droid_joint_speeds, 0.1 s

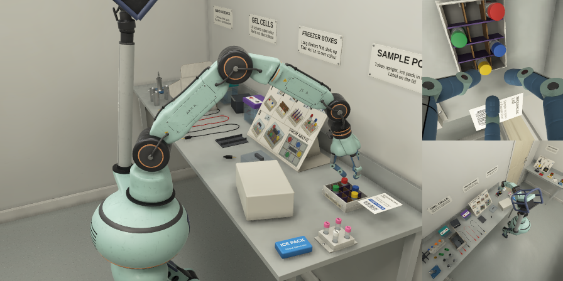R joints 22 32 81 5 41 13, 588 -235 130, 28 -11 -95, 75 -59 29, 32, tips 0 -24 146, 21 12 147, -21 12 146. Torso joints 259. Base. Camera -263 -1127 813, 33 84 -43, 93 -38 -4

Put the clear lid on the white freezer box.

[-0.27, -0.55, 0.82, 0.02, -0.53, -0.20, 0.77, 0.000, 0.000, 0.000, 0.000, 0.000, 0.000, 0.000, 0.000, 0.000, 0.000, 0.000, 0.000, 0.00]
